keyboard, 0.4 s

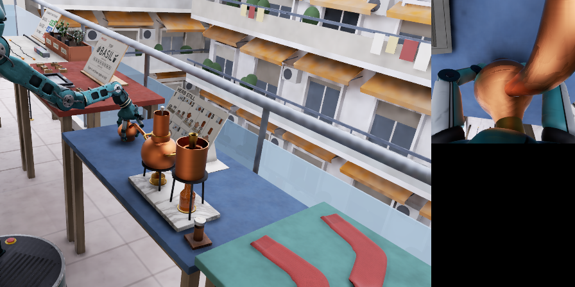R -340 788 1753, 0 100 0, -93 0 -38, 63, tips 0 -40 151, 34 20 152, -35 20 152. Base. Camera 822, 4 41 91, 99 -11 0

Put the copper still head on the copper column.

> a53 r57 w18 q3 x15 index -1 1 -1 middle 2 1 -1
